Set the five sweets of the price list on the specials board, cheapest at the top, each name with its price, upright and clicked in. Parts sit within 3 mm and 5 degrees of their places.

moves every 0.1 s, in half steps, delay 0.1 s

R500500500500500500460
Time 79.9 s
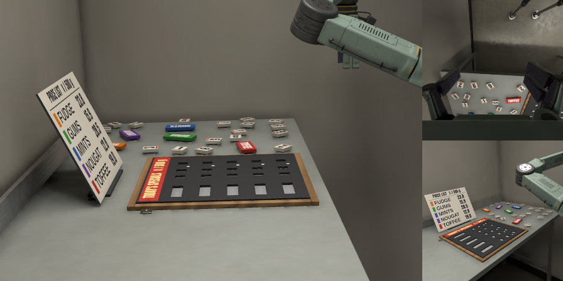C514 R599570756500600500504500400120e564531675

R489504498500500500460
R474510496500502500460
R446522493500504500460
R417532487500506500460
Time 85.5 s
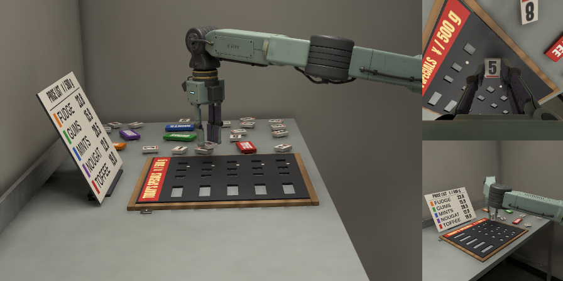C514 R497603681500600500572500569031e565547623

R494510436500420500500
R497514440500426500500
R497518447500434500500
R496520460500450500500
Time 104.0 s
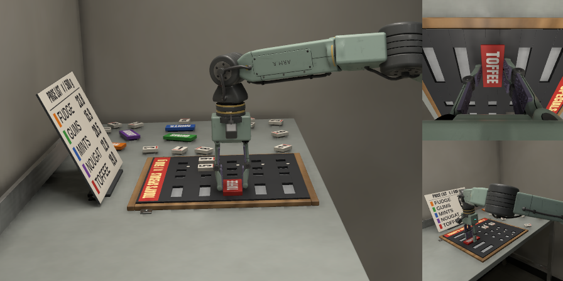C514 R511613621499600500400499502041e595541589

R499496502
hold
hold
R499498502501500498510
R499498502501500498508
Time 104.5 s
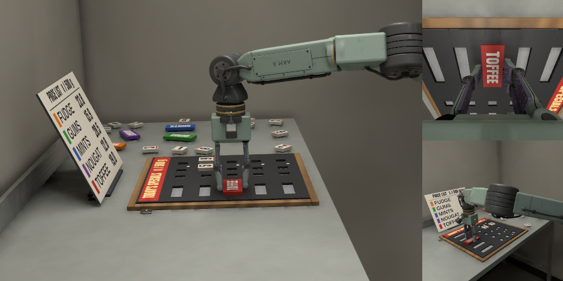C514 R511613621499600500400500502041e595541589

hold
R500496500
R501488498
R501478503
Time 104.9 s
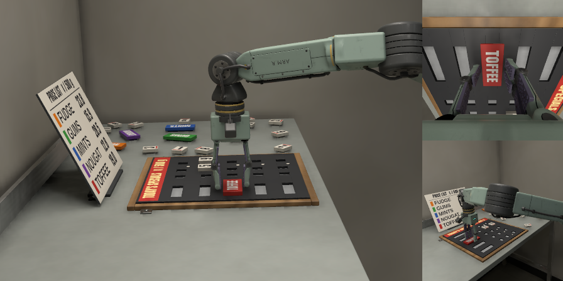C514 R511612621500600500400500502049e595540589

R502474515500504500500
R503474534500508500493
R504478563500516500500e484500511
R506482587500522500500e473514514
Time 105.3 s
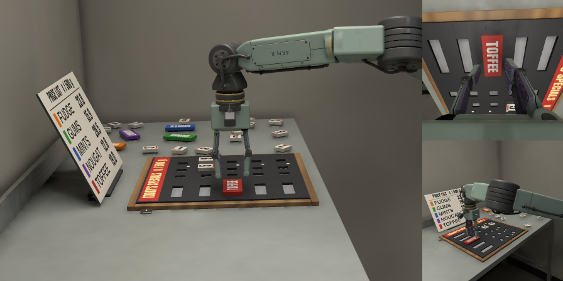C514 R512607626500600500400500506045e595538590

R506486606500526500500e464510525
R509490617500528500500e457500537
R509494620500530500500
R509498617500530500500
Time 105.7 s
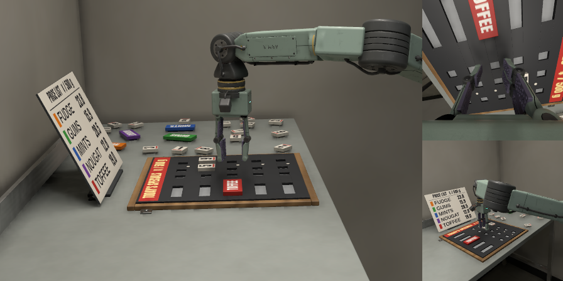C514 R513604650500600500403500526042e588539596

R508500619500530500500
R508500619500530500500
R507500616500528500500
R508500619503530499500
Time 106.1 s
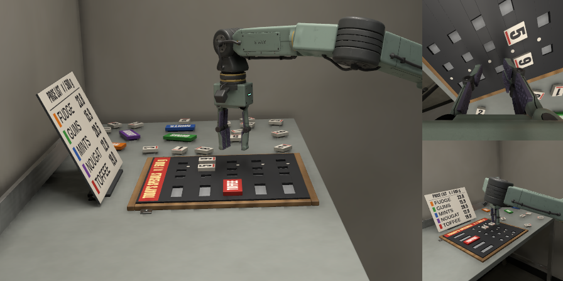C514 R515604675500600499412500547042e577538607

R508500622503530499500
R508500622502530501500
R509500617500530500500
R508500619500530500500
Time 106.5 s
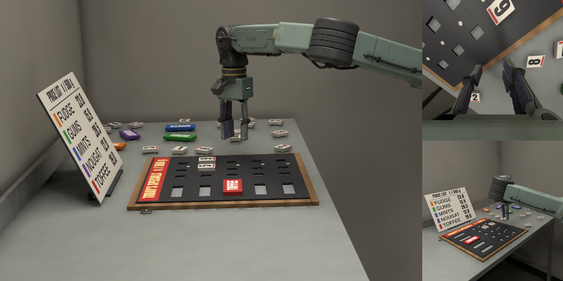C514 R516604701500600500424500565042e567539623

R507500621502530501500
R508500619502528501500
R509502617502528501500
R508504619502530501500
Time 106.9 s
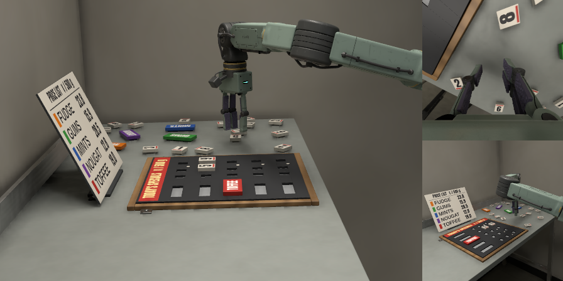C514 R518604726501600500440500580042e560541643

R507508616502530501500
R509510617502530501500
R508514610501528503500
R506516599501524503500
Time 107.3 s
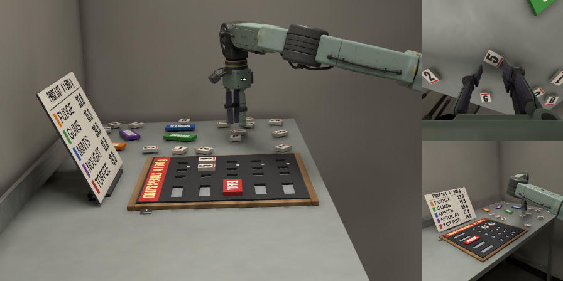C514 R520605752501600500459500591042e558545667

R503520572500516500500
R502520548502512501500
R499512521
R499504506
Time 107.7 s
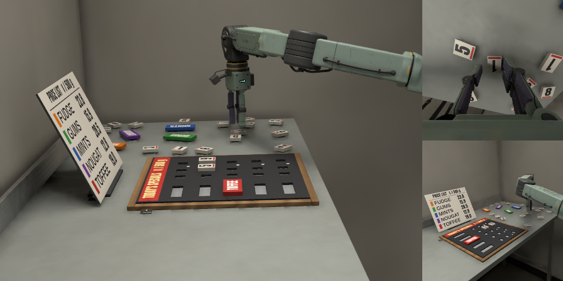C514 R521609766500600500471500596042e560550684

R500500500500500500500
hold
hold
R497514501
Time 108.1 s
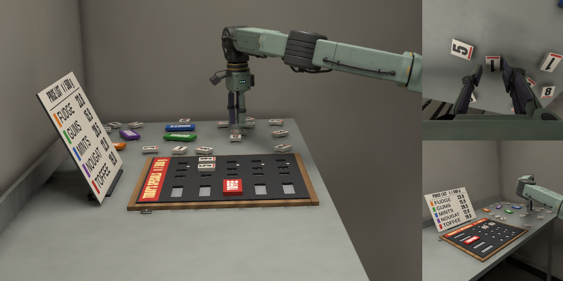C514 R521610766500600500471500596042e560550685

R497526501
R497528501
R500520500500498500481
R500512500
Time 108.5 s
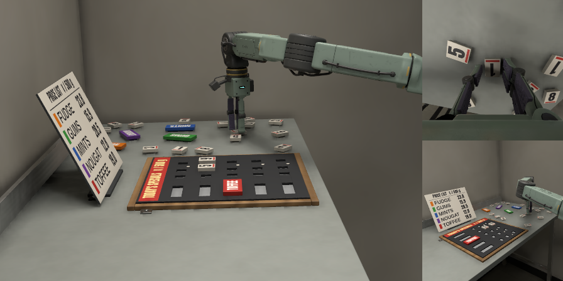C514 R520614766500600500471500596042e560552685

R500506500
hold
hold
R500486500
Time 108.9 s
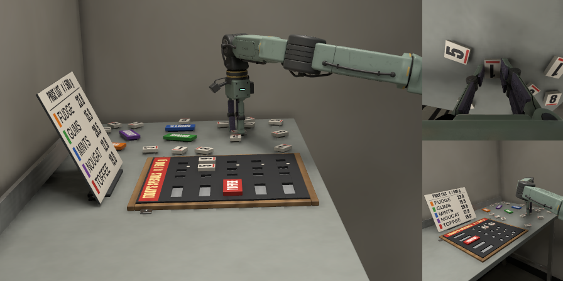C514 R520615766500600500470500595031e560553685

R501470498500502500500
R499462490500512500500
R498466476500522500500
R496470453500538500500
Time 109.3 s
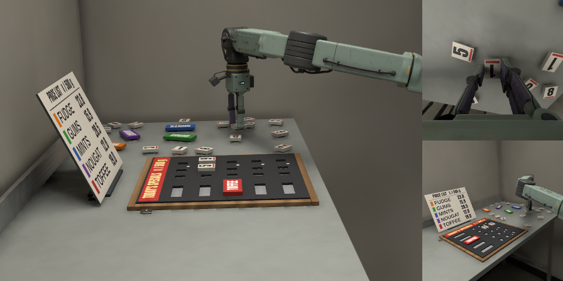C514 R520609765500600500475500597031e560550684

R495474431500556500500
R493480419500568500500
R493486414498572499500
R494492413498574499500e493502419
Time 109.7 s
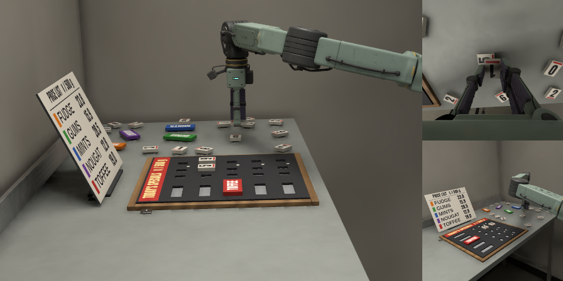C514 R519604750499600500518500598031e558547670

R494496413499576497500e497510416
R493500411499576497500
R493500411498576499500
R494500413500576500500
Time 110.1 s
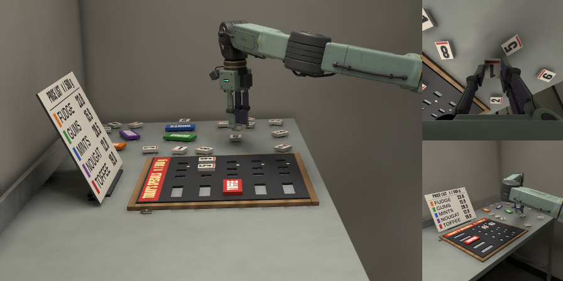C514 R518604731500600500568500574031e557548652

R493500414500576500500
R493502411498574499500
R493500414498574499500
R493500411498576499500
